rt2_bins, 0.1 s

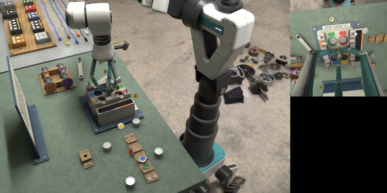R 430 -150 105, 2 3 -100, 70 71 4, 10, tips 0 -11 199, 11 7 199, -9 6 199. Camera 760 571 777, -42 -60 -68, -82 57 0

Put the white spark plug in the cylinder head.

0 128 128 128 125 130 87 242 128 129 127 125 127 126 130 127 126
